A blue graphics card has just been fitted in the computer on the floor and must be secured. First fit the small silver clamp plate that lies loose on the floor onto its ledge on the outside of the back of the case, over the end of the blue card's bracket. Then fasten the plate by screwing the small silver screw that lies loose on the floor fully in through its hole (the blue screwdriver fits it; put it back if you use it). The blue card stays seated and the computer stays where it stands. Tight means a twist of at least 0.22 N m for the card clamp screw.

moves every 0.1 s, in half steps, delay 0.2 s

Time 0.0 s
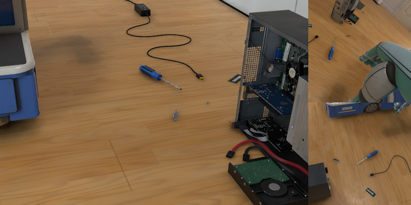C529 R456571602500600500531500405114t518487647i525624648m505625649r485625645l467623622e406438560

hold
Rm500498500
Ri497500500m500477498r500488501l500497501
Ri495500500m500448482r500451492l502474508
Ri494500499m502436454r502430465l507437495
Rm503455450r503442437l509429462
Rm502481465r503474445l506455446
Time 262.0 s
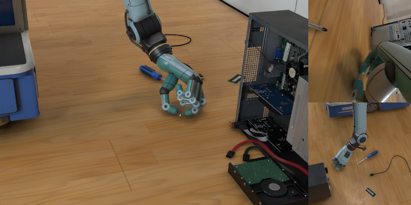C529 R522645497490581442599499483006t520539628i521573630m508551588r488548579l474546571e456496515

Rt500503500i501495500
Rt500503500i501495500
Rt500504500i500494500
Rt500504500i500494500
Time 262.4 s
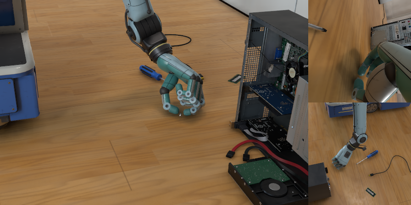C529 R522644497490581442599499483000t521542628i522568630m508551588r488548579l474546571e456496515

Rt500504500
Rt500504500
Rt500504500
Rt500500499i500498498
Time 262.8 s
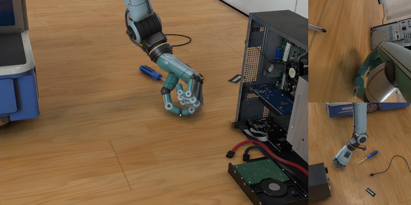C529 R522644497490581442599499483000t521546628i522564631m508551588r488548579l474546571e456496515

Rt501502498i501495497m500500497r500500497l501501498
Rm500500496r500500496l501501497
Rt501503498
Rm500500496r500500496l501501497
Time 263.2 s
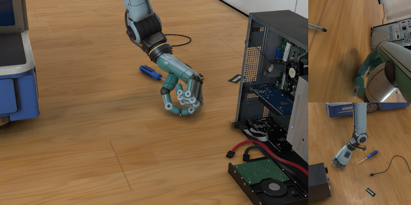C529 R522644497490581442599499483000t521545628i522563630m508551586r488548576l475547569e456496515

Rm500500496l501501497
R498498499m500500496r500500497
R498494499m500500496r500501497l500500497
R498488499r500501497
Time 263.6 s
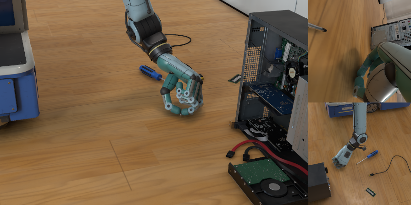C529 R522644497490581442599500483000t521545628i522563630m508552581r489548572l475548565e456496515

R500484500t500503499i500498499m500501498l500501498
R502486501m500501500r499501500l500501500
R502490501499502502500m500500502l500500501
Rr500501502l500499502
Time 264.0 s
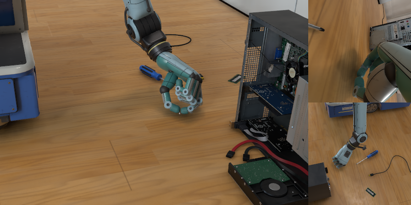C529 R522643497490581442599499483000t521545628i522563630m508552578r488549570l475549563e457494515

Rr500500501
R498500499500500500500
hold
hold
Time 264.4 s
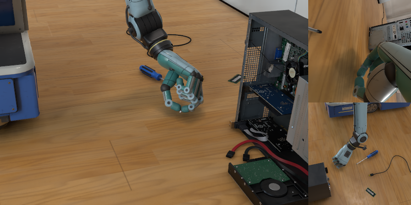C529 R522642497489581442598500482000t521545628i522563630m508552580r488549571l474548565e457494516

hold
R501498498513500498500
R502498497526500495500
R501496494537500493500
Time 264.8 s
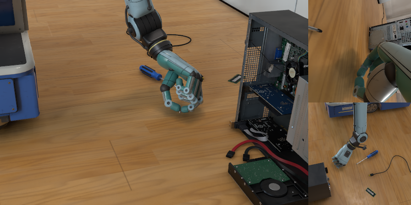C529 R522642497490581443598500482000t521545628i522563630m508552580r488549571l474548565e457493515

R500496496542500493500
R497496493545500492500
R497498493545500492500
R498498492545500492500i501497499
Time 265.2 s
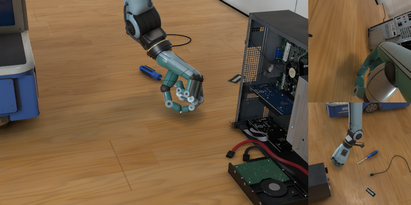C529 R523642497493592460598500483000t521546628i522563630m508552580r488549571l474548565e460486509

R497498493546500493500t500502499i500497498
R498498492546500493500i501496498m500501499r500501499l501501499
R498500492546500493500t501503499m500501498r500501498
R498500492545500492500r500501498l500501498
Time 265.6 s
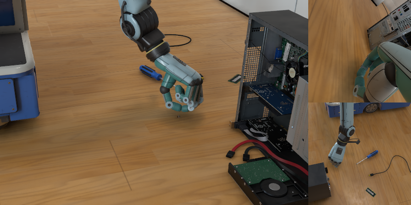C529 R523642497497598483599500483000t521547627i523561629m508552580r488549571l474548565e458483500

R498500492545500492500m500500498r500501498
R498500492545500492500t500503499
R499500490545500492500t500501499i500498499m499500500e453528436
R496502491545500492500m500500502r500499501l501499501e479524438
